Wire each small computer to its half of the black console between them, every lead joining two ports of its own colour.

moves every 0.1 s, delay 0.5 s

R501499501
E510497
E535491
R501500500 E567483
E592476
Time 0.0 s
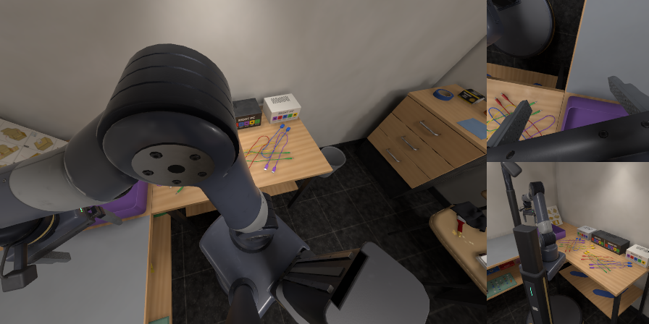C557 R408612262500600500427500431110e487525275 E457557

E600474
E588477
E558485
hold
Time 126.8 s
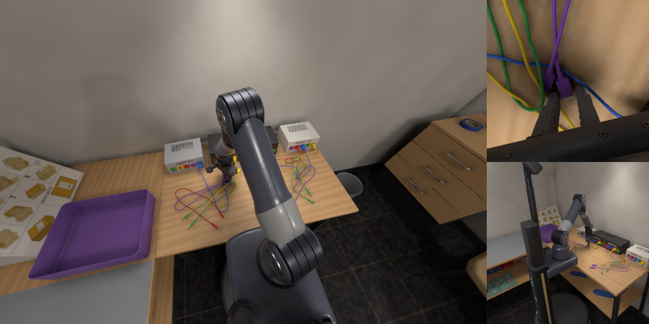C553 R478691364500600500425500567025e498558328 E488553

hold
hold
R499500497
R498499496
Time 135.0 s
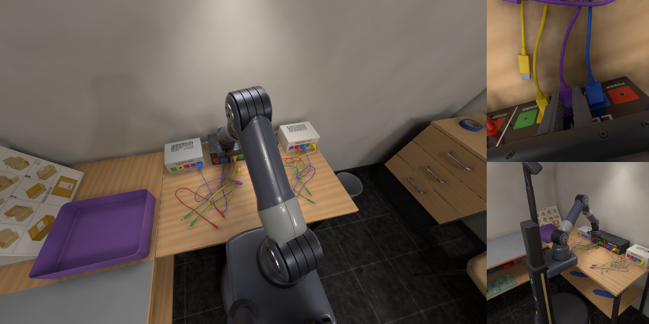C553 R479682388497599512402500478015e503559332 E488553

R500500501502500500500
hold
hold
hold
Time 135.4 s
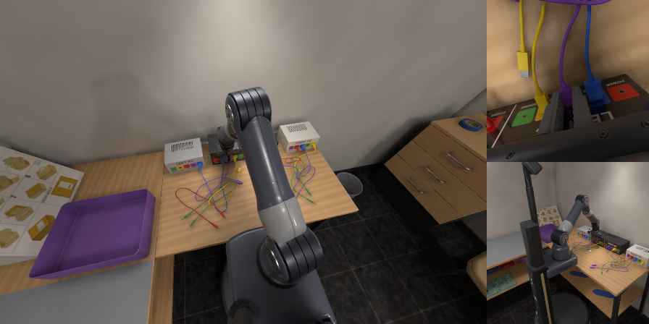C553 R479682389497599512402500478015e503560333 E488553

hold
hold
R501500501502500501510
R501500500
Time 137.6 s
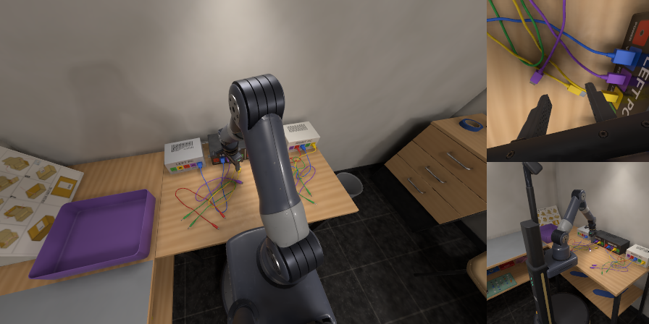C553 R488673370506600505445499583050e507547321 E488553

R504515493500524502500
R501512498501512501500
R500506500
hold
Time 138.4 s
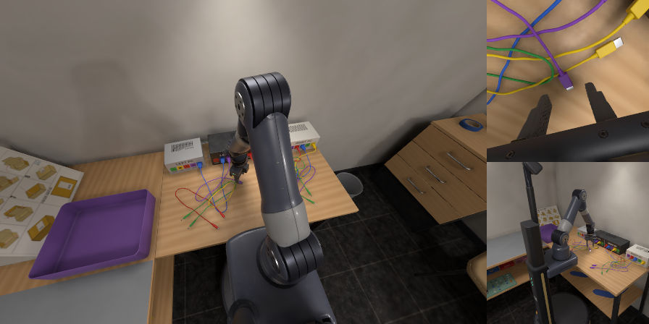C553 R495680358502600500541499591050e509547322 E488553

R499519501
R501513500
R501508499
hold
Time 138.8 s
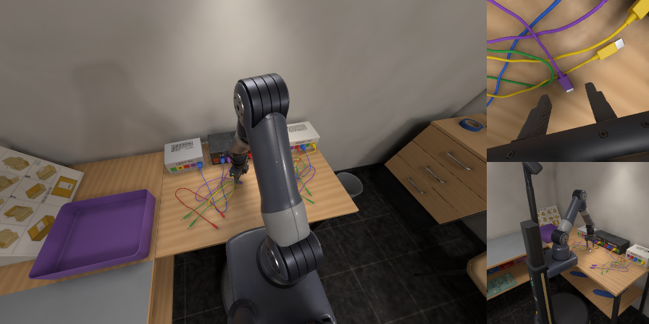C553 R495683359501600500537499593047e509549323 E488553

R501504499500500500475
hold
hold
hold
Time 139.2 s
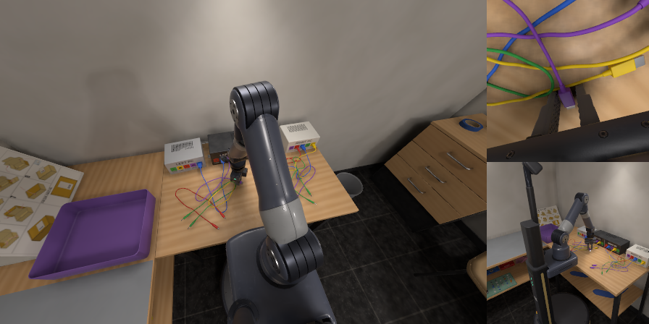C553 R493691359500600500527500596025e506555329 E488553

hold
hold
R500489499
R500479499
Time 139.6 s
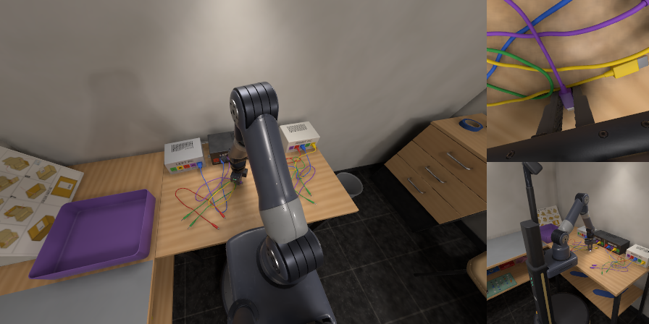C553 R494692359500600500527500596016e506556329 E488553

R501475499
R501478499
R501486500
hold
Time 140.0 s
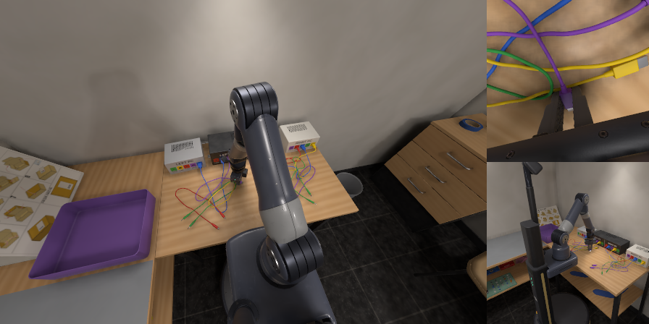C553 R494692359500600500527500596015e506556329 E488553

hold
hold
hold
R493490500500499500500
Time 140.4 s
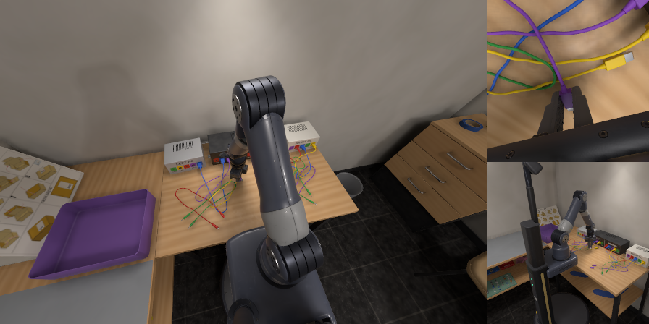C553 R493683359500600500527500596015e508549324 E488553

R485481502500495499500
R476481503499480497500
R469487504499465496500
R464492505500459495500
R463497505501458495500
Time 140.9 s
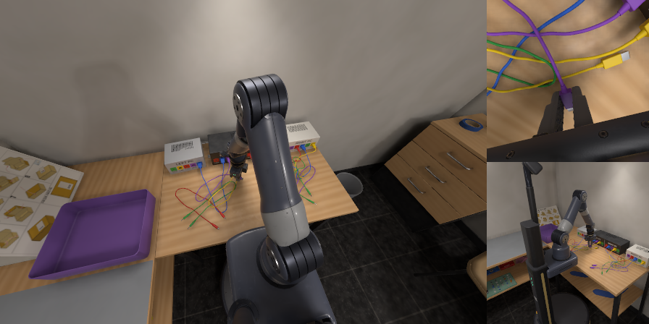C553 R494682359500600500527500596015e509548323 E488553

R462499505502458496500
R462499506503459496500
R463499506503459496500
R461499506504458497500
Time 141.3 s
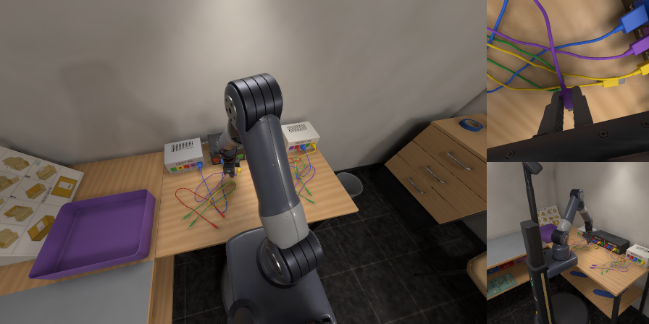C553 R483675360504600500498500600015e504547318 E488553

R461500506505459498500
R460499506505458498500
R461500506505459499500
R462502507505460500500
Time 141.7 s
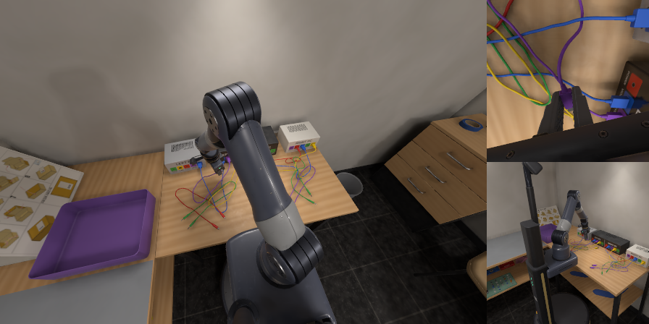C553 R466674363510599508439500579015e494550316 E488553

R467507508504466501500
R475512509503476501500
R487513509502488501500
R495510506501496501500
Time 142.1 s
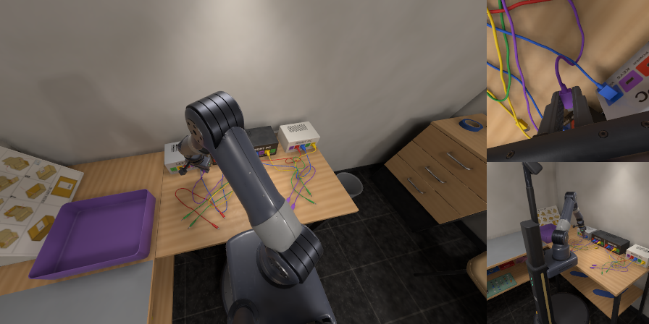C553 R449674366506598520403501526015e485554314 E488553

R500505503
hold
hold
hold
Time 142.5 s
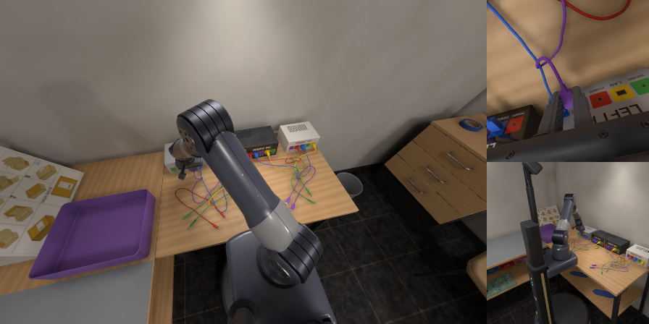C553 R434677369494596526403500476015e480559315 E488553

R501500500
R501502501
R501503502
R501503502
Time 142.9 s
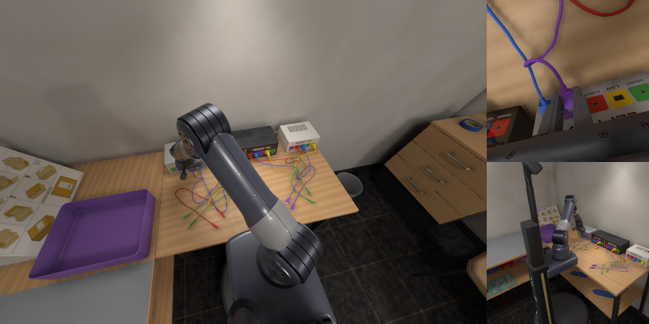C553 R432680371493596526404500473015e479562317 E488553

R500503502500500500500
R500503502
R501502503
R501501503
R500500503
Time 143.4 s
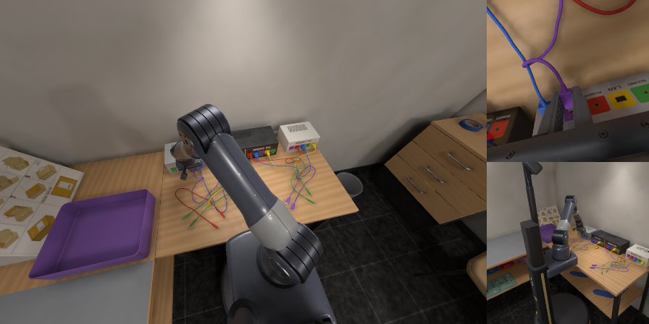C553 R432682372493596526404500473015e479563317 E488553

R499499504
R499499504
R500499504
R500500505500500500500
